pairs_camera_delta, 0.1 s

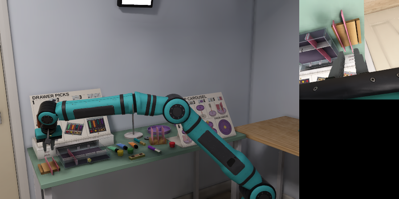R -481 231 1373, -21 78 59, -87 12 -47, 22. Base. Camera 618, -2 -98 -20

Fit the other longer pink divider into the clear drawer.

position x=-11 y=+23 z=+25 | base forward=+0 left=+0 turn_left=+0.0
